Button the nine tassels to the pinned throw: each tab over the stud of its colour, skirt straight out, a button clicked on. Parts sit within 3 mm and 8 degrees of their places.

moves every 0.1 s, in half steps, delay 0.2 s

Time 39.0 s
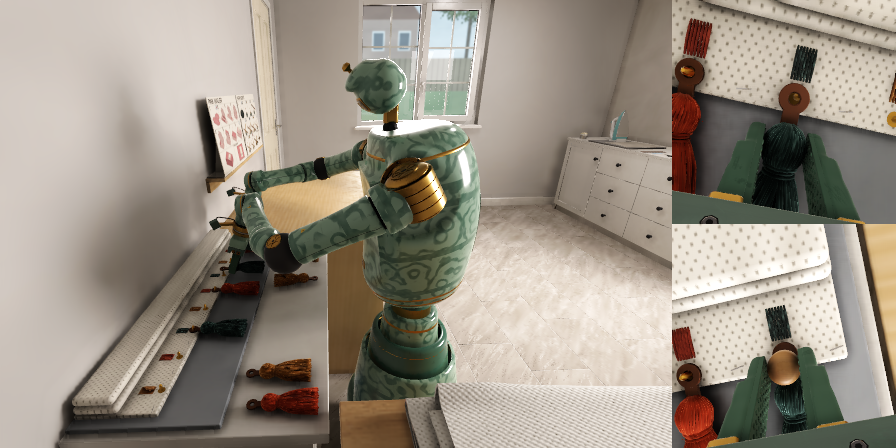C523 R409633549466594499496500600022e488580590 L419635482466594498496500600029e473589420

R500514500 L500520500500498500500
R502512500 L502520500
R502508500 L502516500
R500508500500500500510 L500510500500500500514
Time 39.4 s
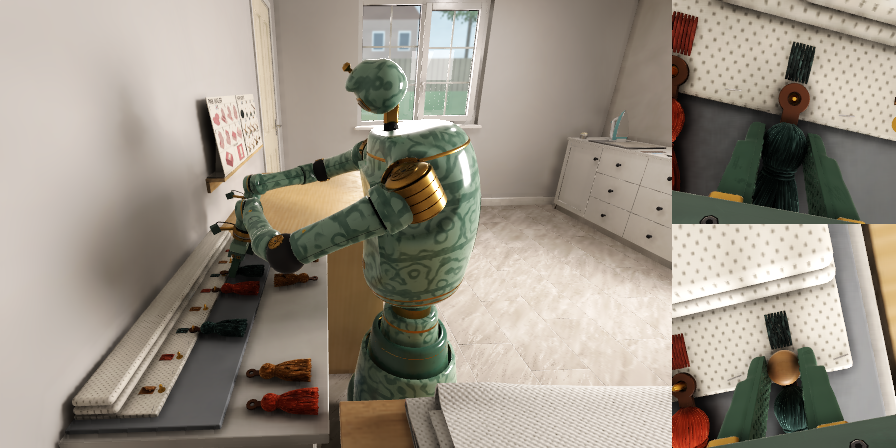C523 R409636549466594499496500600022e488581590 L419639483466594498496500600029e474590421

R500502500500500500509
R500496500 L500500500
R500486500 L500490500
R500478500 L500476500
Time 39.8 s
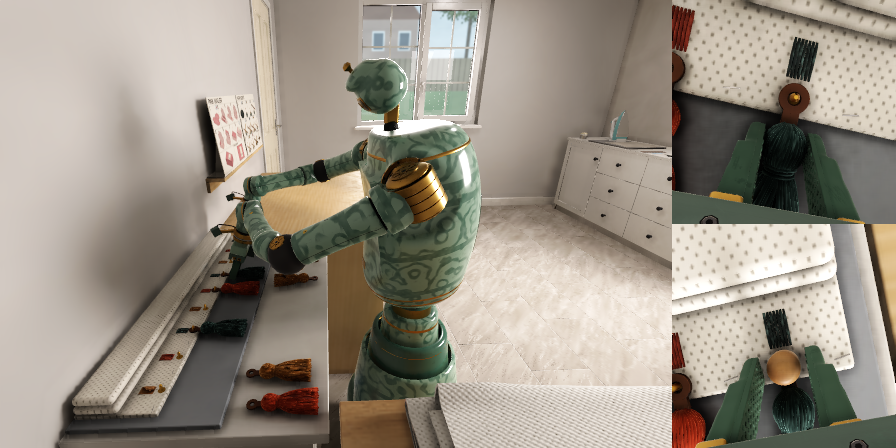C523 R409637549466594499496500600031e488581589 L419640483466594498496500600029e474591422

R500476500 L502456498500496502500
R500482500500500500469 L506450498500490500500
R498488500 L514462499500476500500
R496494500 L526482499500460500500
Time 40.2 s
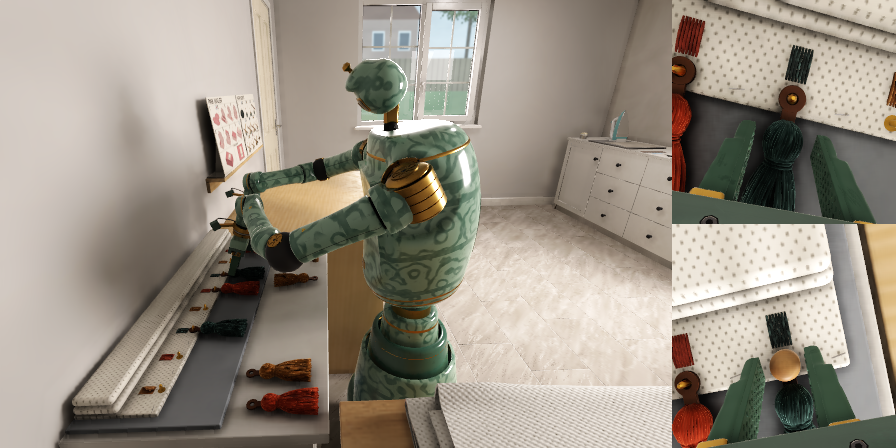C523 R409633549466594499496500600017e488580590 L419634483466594497493500600043e473589421

R498500498 L536494497500444500500
R498502498 L542498498498434500500
R498510500 L544498498498430500500
R498516500 L544500498498428500500
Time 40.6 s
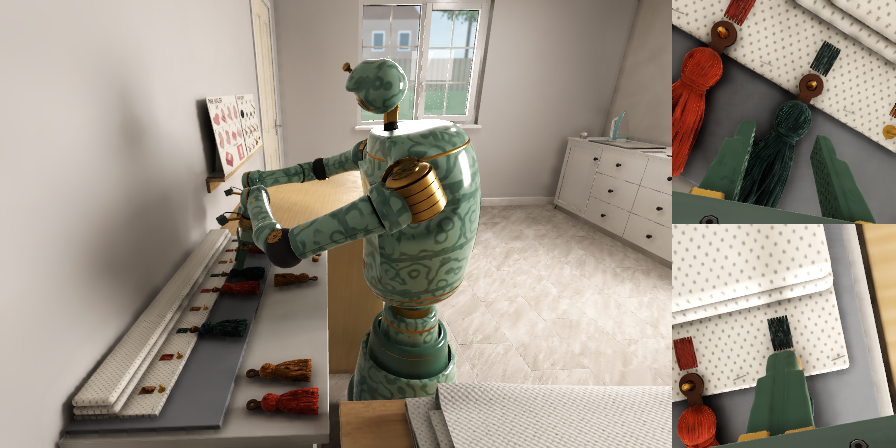C523 R408633549466594499496500600000e487580589 L426630482469594485455500590043e473588425

R498520500 L542500498500428500500e493478524
R498528500500500500500 L542500498500428500500e485462515
R496532500 L540500496498426498500
R496532502 L540500498498428498500
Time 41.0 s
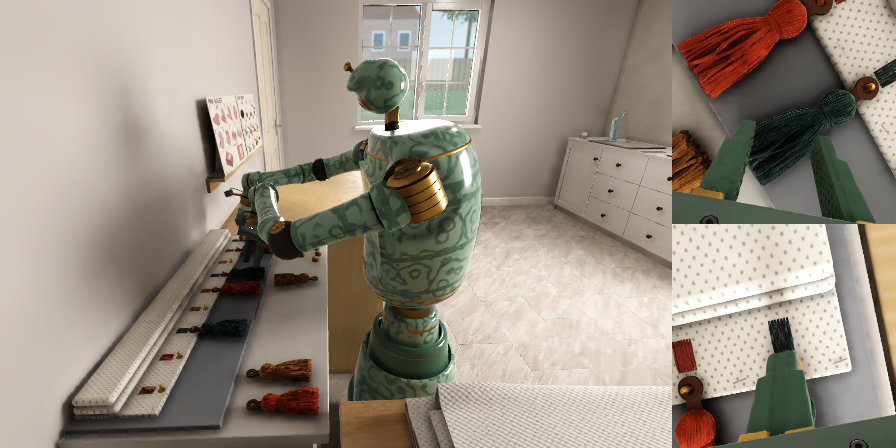C523 R408634549465594499496500600000e487580589 L436630482481594472416499554043e472583430

L540502500500428498500
R496528502 L538502498500428498500
R500510500 L538500498500426498500
R506492500500502498500 L538500498500426498500
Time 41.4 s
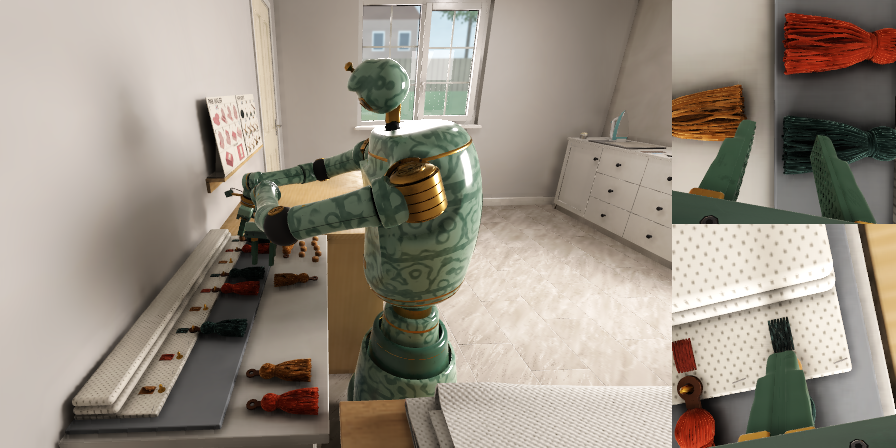C523 R408634549465594499496500600000e487580589 L444630481496594466401499511043e470578432

R524484495500514500500 L542498498500428500500
R548478490500528502534 L546496496500428500500e493486480
R579486485500546502500 L546496496500428500500e493492474
R601494480500560500500 L544500498500428498500
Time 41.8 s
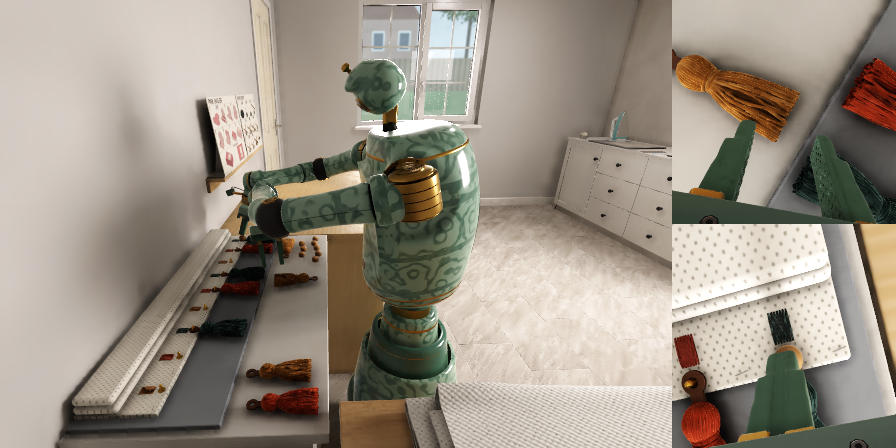C523 R411632548466594501503500600000e488580590 L453630481513594469409499459043e468572430

R615500477500570498500 L544500498500428498500
R623500477500574498500 L544498498500428500500
R627500475502576498500 L544498496500428500500
R625500475502576498500 L544500496500430498500e500504448
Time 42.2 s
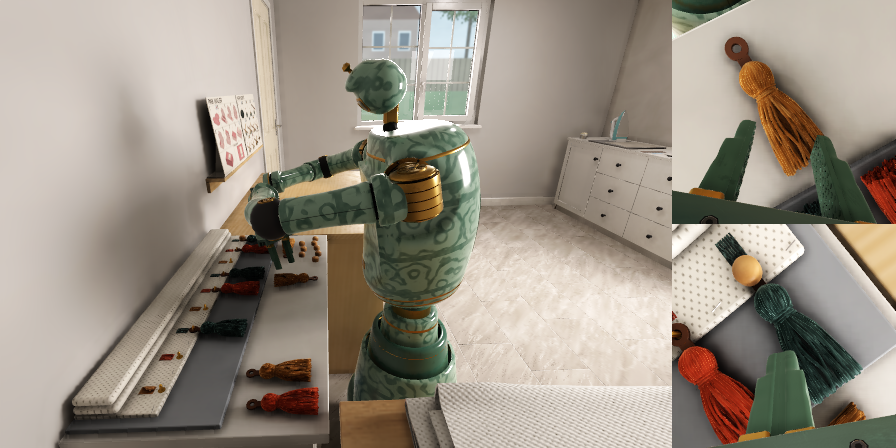C523 R433631544469594516547501588000e492578594 L462630480528594480443500418043e466570423

R621504477500574498500 L542502498500432498500e502508448
R611510479500568498500 L538504500500438500500e502508452
R587518484502554498500 L530510499500452500500
R561522488502538498500 L520512499500466500500
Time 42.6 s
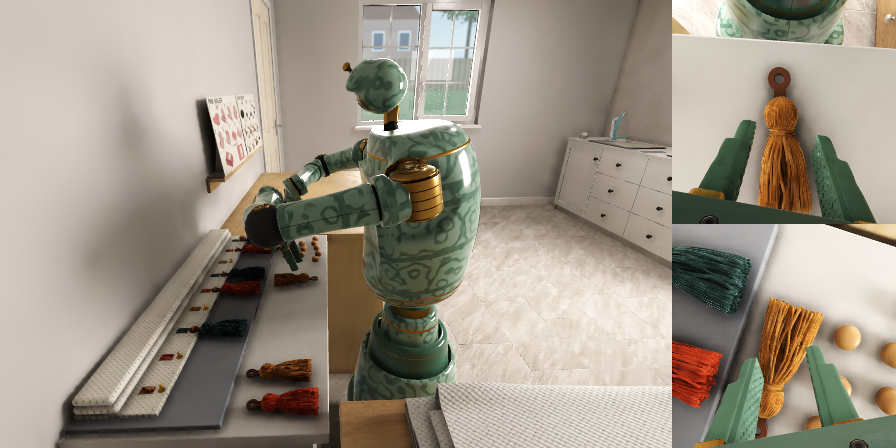C523 R459631539482594529586501551034e489576593 L472631480534594497492500400043e466570412

R532514495500520498500 L510508498500482500500
R512504498
hold
L500500500
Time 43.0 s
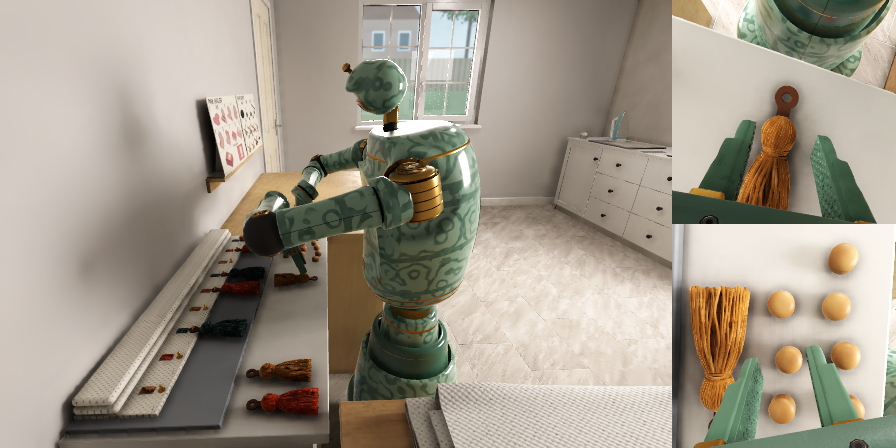C523 R470635537489594533596501529034e486577590 L475632480534594505513500401043e467571406

L502504500
L502518502
R500502500 L502532502
R500516500 L504538500
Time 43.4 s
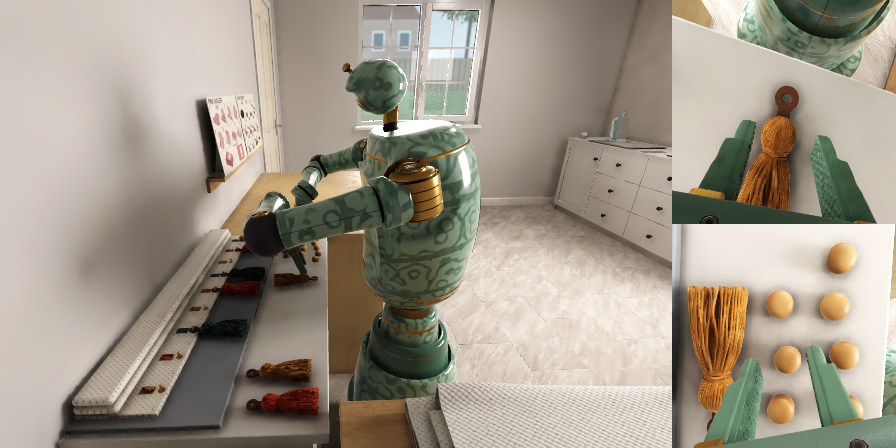C523 R470635537490594533596500529034e486576590 L475634480534594504513500401043e467572407

R500528500 L502536500
R502532500 L502528500
R502530500 L502520500
R502524498 L500512500500500500500
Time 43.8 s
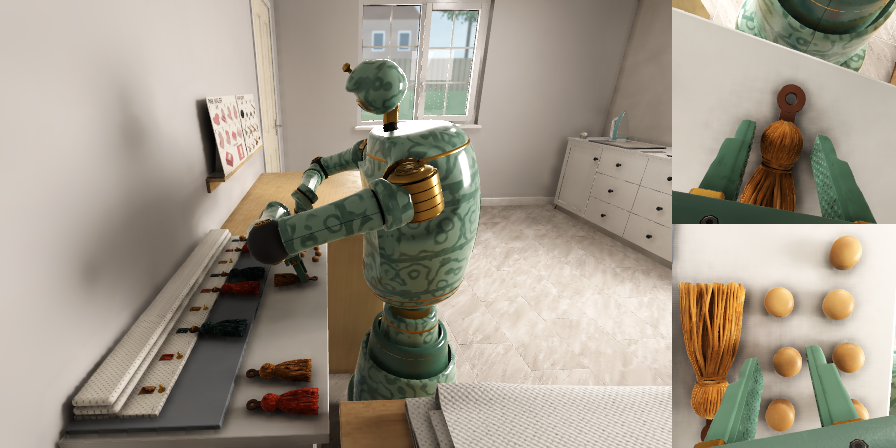C523 R470639537490594533596500529034e487579590 L476641480534594504513500401043e468576407

R502516498 L500506500500500500460
R500510500 L500500500500500500460
R500504500500500500466 L500498500500500500460
hold
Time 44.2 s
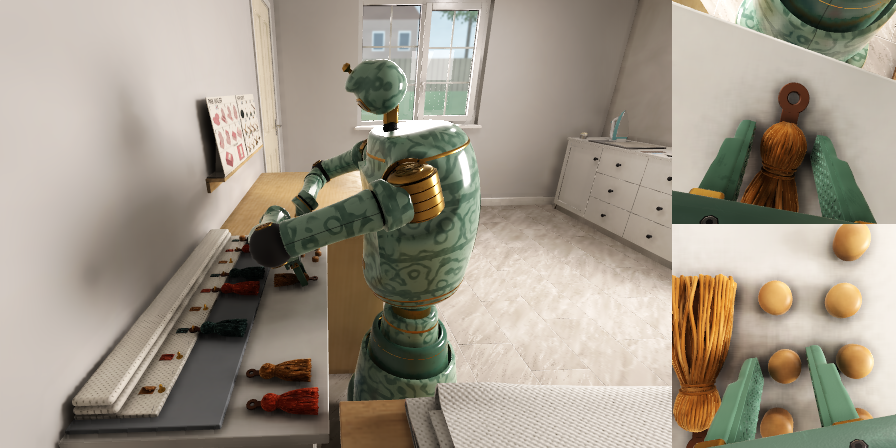C523 R470644537490594533596500529034e488582589 L476644480534594504513500401043e469578408

L502496500
L502482500500500500470
R502496500 L500468498
R502482500 L498454494500504500500
